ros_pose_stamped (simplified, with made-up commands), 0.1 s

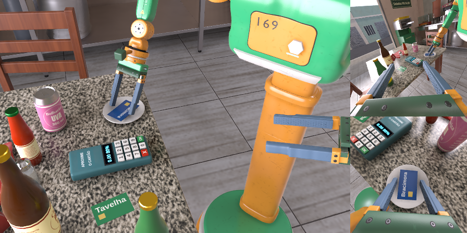R 228 -384 781, 53 3 -85, 6 -100 0, 63. L 296 85 998, 27 -94 -20, -96 -25 -15, 80. Camera 732 191 1402, -60 -45 -66, -60 80 -1
right_pose: {position: {x: 0.2281, y: -0.3841, z: 0.7811}, orientation: {x: -0.961, y: -0.027, z: -0.275, w: 0.009}}
right_gripper: {position: 0.0625}
left_pose: {position: {x: 0.2955, y: 0.0849, z: 0.9979}, orientation: {x: 0.581, y: -0.510, z: 0.533, w: 0.342}}
left_gripper: {position: 0.0800}

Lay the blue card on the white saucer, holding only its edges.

right_pose: {position: {x: 0.2325, y: -0.3819, z: 0.8078}, orientation: {x: -0.961, y: -0.019, z: -0.274, w: 0.007}}
right_gripper: {position: 0.0666}
left_pose: {position: {x: 0.2956, y: 0.0847, z: 0.9979}, orientation: {x: 0.581, y: -0.510, z: 0.534, w: 0.342}}
